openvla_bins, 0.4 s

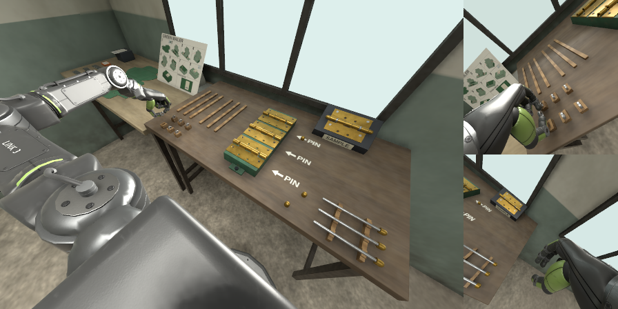R 477 103 173, 0 64 76, 60 -61 51, 22, tips 15 28 124, 23 65 125, 6 65 125, -10 40 66, -21 39 59. L -308 -179 692, -1 62 78, -61 62 -50, 5, tips 18 -32 107, 18 -60 108, 7 -44 64, -9 -41 57, -21 -41 52. Base. Head 37 50. Camera 1317, 0 -64 -77

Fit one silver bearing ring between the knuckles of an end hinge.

128 128 128 128 128 128 59 128 128 128 128 128 128 128 128 128 128 128 128 128 128 128 192 149 104 137 118 136 0 128 128 128 128 128 128 128 127 127 128 127 127 128 128 128 128 128 128 128 128
